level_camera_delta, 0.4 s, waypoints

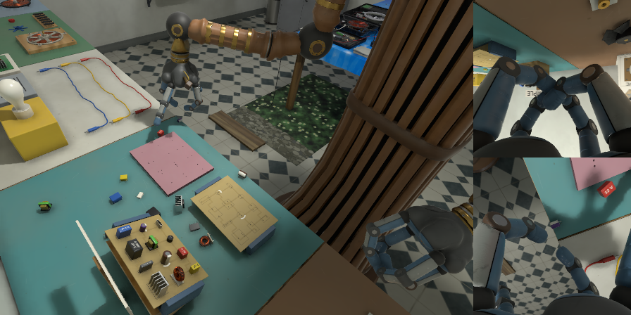R -170 594 848, -6 100 -8, -92 -2 40, 26, tips 0 -23 163, 146 0 158, 0 23 163, -143 0 160. L 293 518 231, -75 64 -17, 60 54 -59, 0, tips 0 -2 136, 8 6 153, -2 -5 154, -6 7 153. Base. Camera 652, 4 70 71, 100 -6 0

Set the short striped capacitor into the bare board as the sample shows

R504508502481546511499t500500500i500500500m500500500r496500496 L500500500501499500500t500511526i499492375m502496373r495491372 B500500500
